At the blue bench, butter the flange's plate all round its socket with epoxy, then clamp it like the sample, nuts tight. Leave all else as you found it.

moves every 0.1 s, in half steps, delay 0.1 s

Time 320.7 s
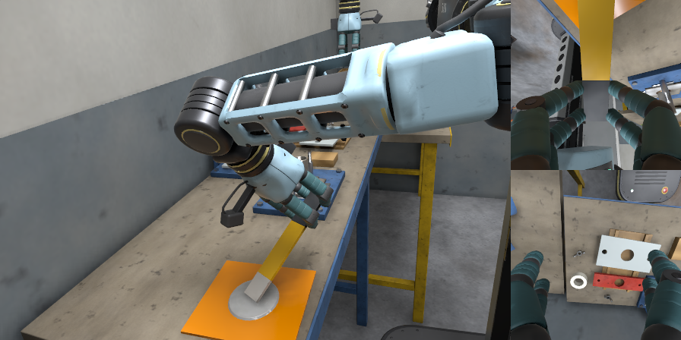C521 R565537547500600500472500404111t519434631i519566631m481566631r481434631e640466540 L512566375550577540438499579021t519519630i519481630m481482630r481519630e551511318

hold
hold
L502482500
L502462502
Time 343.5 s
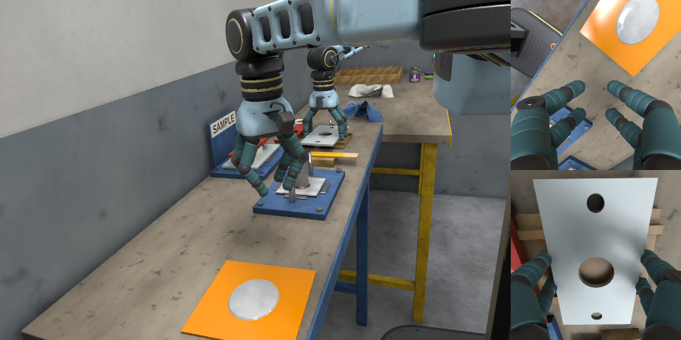C521 R542587529500600500589500455093t519446632i519555633m481555633r481446633e609511561 L499560387500600500406501467023t519520631i519480631m481480631r481520631e542498324

hold
hold
hold
R502478498
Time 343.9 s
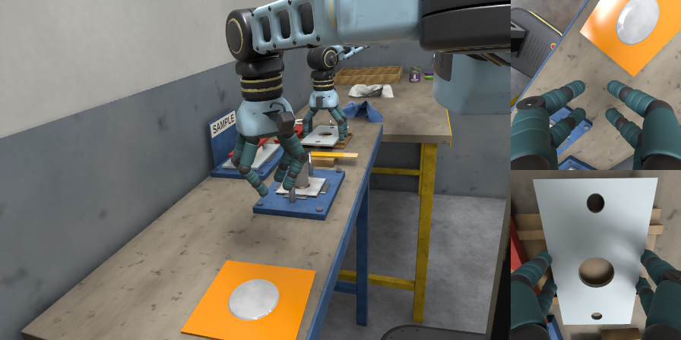C521 R542587529500600500589500455093t519446632i519555633m481555633r481446633e609511561 L499560387500600500406501467023t519520631i519480631m481480631r481520631e542498324

R500454494
R495424478500498500500
R488406457e476474497 Le498498502
R481410427e446470493 Le498506500
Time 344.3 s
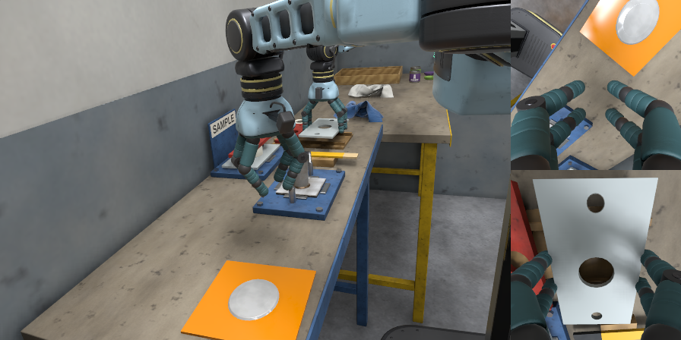C521 R542576526500600500590500456093t519446632i519555633m481555633r481446633e608509561 L499560387500600500406501467023t519520631i519480631m481480631r481520631e542498324

R471424401500496500500
R466444381
R464460374500496500500
R464472368
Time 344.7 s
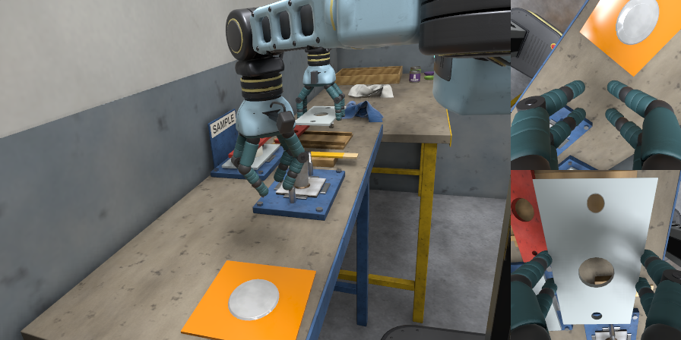C521 R536565508500600500590500457093t519446632i519555633m481555633r481446633e593505558 L499560387500600500406501467023t519520631i519480631m481480631r481520631e542499324

R464482368500496500500e381482444
R464490366498496500500e383482429
R462496366498496500500
R462500366498496500500
